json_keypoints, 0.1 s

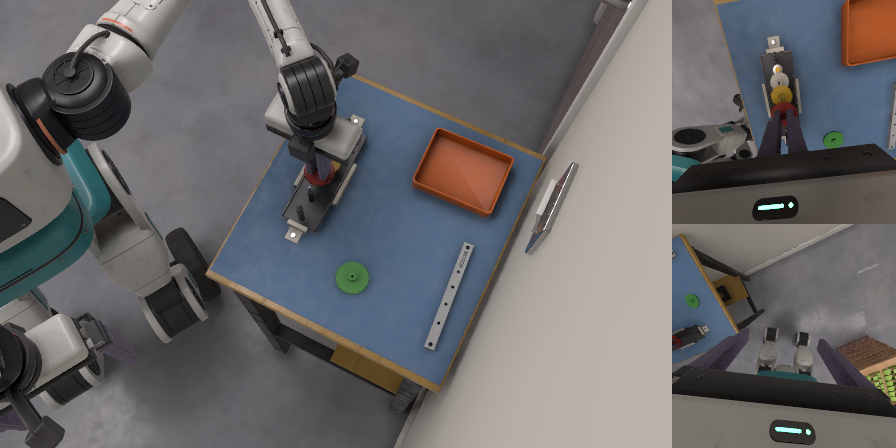R 367 62 1100, 0 0 -100, 0 -100 0, 128. L 205 481 882, 0 0 -100, 86 51 0, 10. Base. Camera 616 292 1950, -28 14 -95, 53 85 -3
{"right": {"points": [367.1, 61.6, 1219.8, 367.1, 135.6, 1099.9, 367.1, -12.4, 1099.8]}, "left": {"points": [204.6, 481.0, 1002.1, 218.1, 488.5, 882.2, 192.0, 473.2, 882.1]}, "base": [0.0, 0.0, 0.000]}

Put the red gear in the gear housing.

{"right": {"points": [367.2, 61.6, 1219.8, 367.1, 135.7, 1099.8, 367.2, -12.3, 1099.8]}, "left": {"points": [204.8, 481.1, 993.1, 213.8, 486.0, 873.1, 196.4, 475.7, 873.1]}, "base": [0.1, 0.0, 0.000]}
